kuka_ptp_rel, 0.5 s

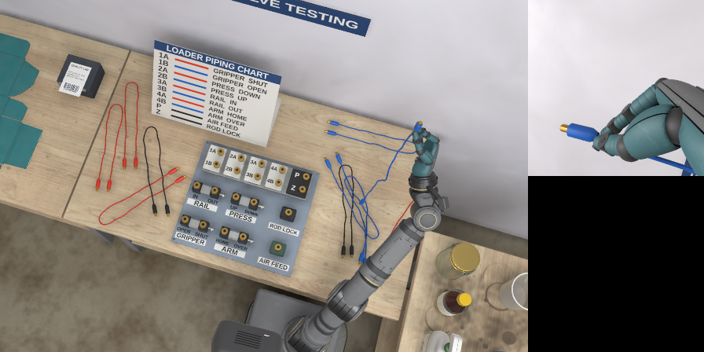R joints 26 19 2 38 108 43 44, 519 -65 724, 18 67 72, 97 -26 0, 0, tips 16 31 105, 15 44 106, 5 38 52. Torso joints 495. Base. Camera -38 139 1957, 28 7 -96, 29 -96 2

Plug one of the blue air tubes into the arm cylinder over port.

; hold
